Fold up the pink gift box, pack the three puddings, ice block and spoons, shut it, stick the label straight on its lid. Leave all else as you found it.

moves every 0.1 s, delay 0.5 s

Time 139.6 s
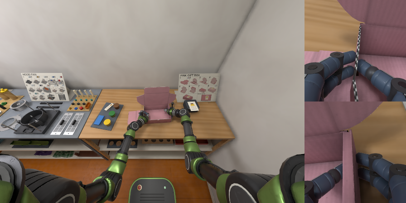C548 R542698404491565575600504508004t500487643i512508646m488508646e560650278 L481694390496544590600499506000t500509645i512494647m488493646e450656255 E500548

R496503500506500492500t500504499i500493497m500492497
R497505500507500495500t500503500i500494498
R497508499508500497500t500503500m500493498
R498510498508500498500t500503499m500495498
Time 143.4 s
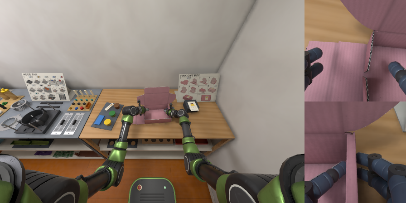C548 R543697406498559581599489510006t500483645i512507646m488506645e559650278 L474679387489580559599504512101t500560646i512442648m488442648e452653269 E500548

L471504488489478500500
L472505488490477499500
L473505488490477499500
L473505488490477500500
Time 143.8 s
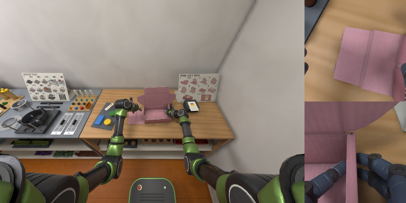C548 R543697406498559581599489510006t500483645i512507646m488506645e559650278 L457676381478590537596513525126t500575645i512426647m488426647e450651275 E500548

L474505489490477500500
L474505488490477500500
L473506488491477500500
L473509489491478500500
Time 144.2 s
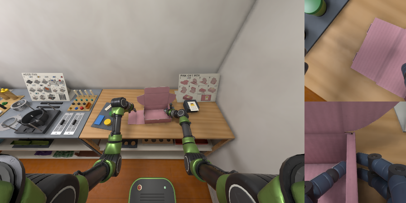C548 R543697406498559581599489510006t500483645i512507646m488506645e559650278 L447677376472594519587517546126t500575645i512426647m488426647e448651276 E500548

L477518490492481500500
L482526493493485500500
L490532496496491500500
L496532499
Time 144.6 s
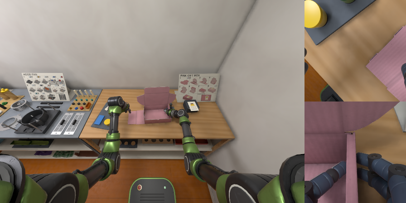C548 R543697406498559581599489510006t500483645i512507646m488506645e559650278 L437678371470595500572522566126t500575645i512426647m488426647e446650278 E500548

L500523500
hold
hold
hold
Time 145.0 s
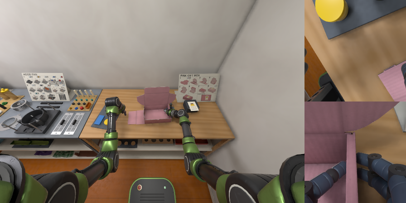C548 R543697406498559581599489510006t500483645i512507646m488506645e560650278 L430684367472595485556529577126t500575645i512426647m488426647e444649279 E500548

hold
hold
L502501501
L502502503
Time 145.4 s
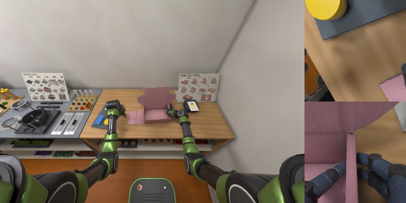C548 R543697406498559581599489510006t500483645i512507646m488506645e560650278 L429691366473595484555529578126t500575645i512426647m488426647e444650278 E500548

L502502504
L502502504
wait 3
L502507501
L503514501
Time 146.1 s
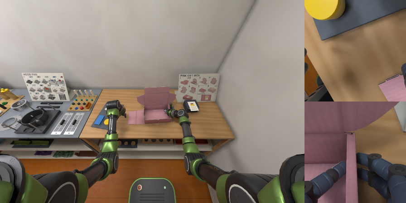C548 R543697406498559581599489510006t500483645i512507646m488506645e560650278 L429692367473595484555529578126t500575645i512426647m488426647e444650278 E500548

L503519501
L504519501
L506513501
L509507502
L510502502
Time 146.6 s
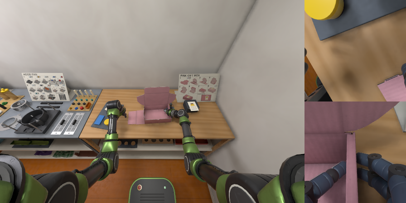C548 R543697406498559581599489510006t500483645i512507646m488506645e560650278 L430693367473595484555529578126t500575645i512426647m488426647e444650278 E500548

L510502502
L508502501
L506501501
L505499500
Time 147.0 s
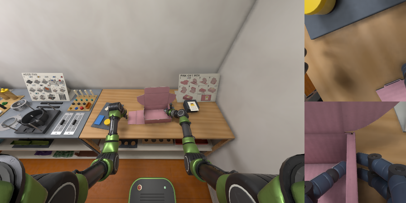C548 R543697406498559581599489510006t500483645i512507646m488506645e560650278 L431698367473595484555529578126t500575645i512426647m488426647e445650278 E500548

L505497500t500503499
L504494500499501499500
L504491500500501497500t500504498
L504490500501501496500t500505498
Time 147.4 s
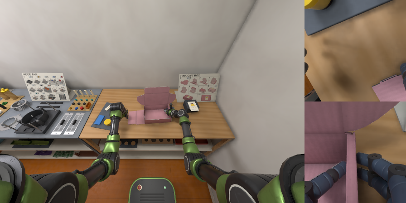C548 R544697406498559581599489510006t500483645i512507646m488506645e560650278 L433698368472595485554529579126t500573646i512426647m488426647e445650278 E500548

L504489500503501494500t500506498
L504489499504501493500t500507497
L505488499504501492500
L506487499505501491500t500507497
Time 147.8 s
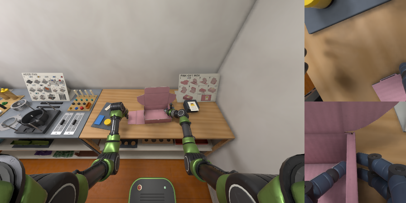C548 R544697406498559581599489510006t500483645i512507646m488506645e560650278 L434697367472595484554529579126t500572647i512426647m488426647e446650277 E500548

L507487500506501489500t500507497
L506487502508506489500t500508497
L505487504509510490500t500508496
L504489506510513492500
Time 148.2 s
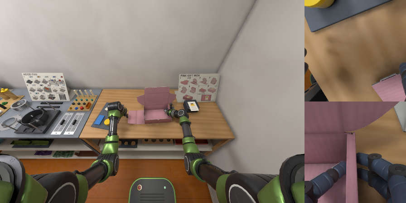C548 R544697406498559581599489510006t500483645i512507646m488506645e560650278 L434693367478597488555523581126t500573647i512426647m488426647e445651276 E500548

L502492506509513494500t500498501
L502494506509512495500t500495502
L502496506509512496500
L503496506509511497500t500497501
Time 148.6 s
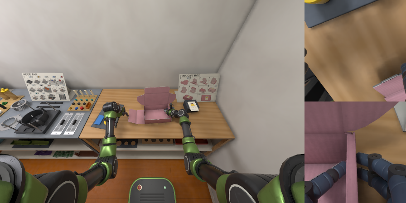C548 R544697406498559581599489510006t500483645i512507646m488506645e560650278 L435689367489599496559510580126t500577645i512426647m488426647e444652273 E500548

L505497507510511497500
L506497507510510497500
L506498507510510496500
L506499508510511497500
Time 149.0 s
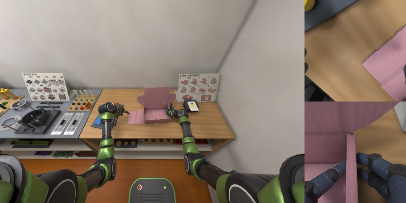C548 R543697406498559581599489510006t500483645i512507646m488506645e560650278 L436686369497600508570497571126t500577645i512426647m488426647e442652271 E500548

L507501509511512497500
L508502510511513498500
L509502510511513498500
L511503510510512498500
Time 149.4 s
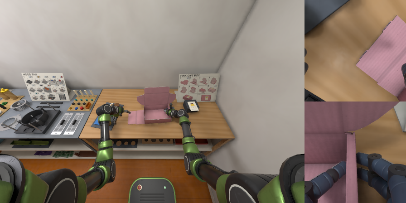C548 R543697406498559581599489510006t500483645i512507646m488506645e560650278 L437684371502598520578486561126t500575645i512426647m488426647e442653269 E500548

L513504509510510498500
L515505509510509499500
L515505508509508499500
L511503506
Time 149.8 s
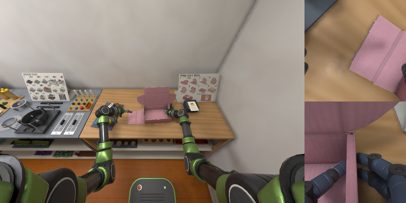C548 R543697406498559581599489510006t500483645i512507646m488506645e560650278 L439684374508595531585477547126t500575645i512426647m488426647e441654267 E500548

L506502504503503499500
L503501502501501500500
hold
L501501501
